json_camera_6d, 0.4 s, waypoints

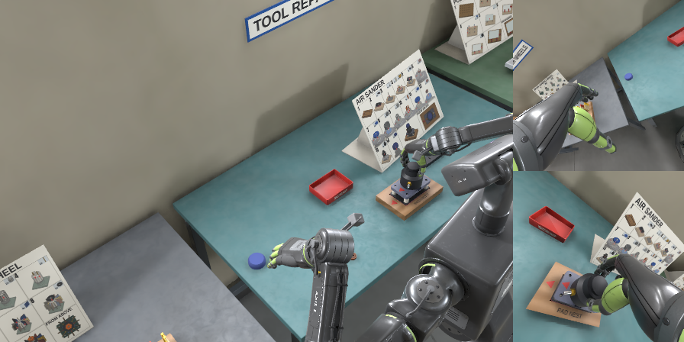R 526 -10 1771, 10 71 70, -50 -57 65, 49, tips 15 15 124, 24 78 126, 6 78 126, -10 40 66, -21 39 59. L 103 232 1218, 10 72 69, 72 43 -55, 96, tips 15 12 123, 21 -106 124, 4 -106 125, -13 -107 122, -28 -104 102. Base. Camera 2266, -10 -72 -69
{"right": {"position": [0.526, -0.010, 1.771], "rotation": [-0.857, 0.419, -0.299, -0.504, -0.568, 0.651], "gripper": 0.049, "thumb": [0.015, 0.015, 0.124], "index": [0.024, 0.078, 0.126], "middle": [0.006, 0.078, 0.126], "ring": [-0.010, 0.040, 0.066], "little": [-0.021, 0.039, 0.059]}, "left": {"position": [0.103, 0.232, 1.218], "rotation": [0.688, -0.550, 0.473, 0.719, 0.429, -0.547], "gripper": 0.096, "thumb": [0.015, 0.012, 0.123], "index": [0.021, -0.106, 0.124], "middle": [0.004, -0.106, 0.125], "ring": [-0.013, -0.107, 0.122], "little": [-0.028, -0.104, 0.102]}, "base": [0.000, 0.000, 0.000]}

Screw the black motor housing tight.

{"right": {"position": [0.526, -0.009, 1.771], "rotation": [-0.991, 0.133, 0.013, -0.083, -0.689, 0.720], "gripper": 0.031, "thumb": [0.017, 0.038, 0.120], "index": [0.023, 0.066, 0.123], "middle": [0.006, 0.067, 0.123], "ring": [-0.010, 0.040, 0.063], "little": [-0.021, 0.039, 0.056]}, "left": {"position": [0.104, 0.232, 1.218], "rotation": [0.688, -0.550, 0.474, 0.719, 0.429, -0.547], "gripper": 0.096, "thumb": [0.015, 0.012, 0.123], "index": [0.021, -0.106, 0.124], "middle": [0.004, -0.106, 0.125], "ring": [-0.013, -0.107, 0.122], "little": [-0.028, -0.104, 0.102]}, "base": [0.000, 0.000, -0.001]}
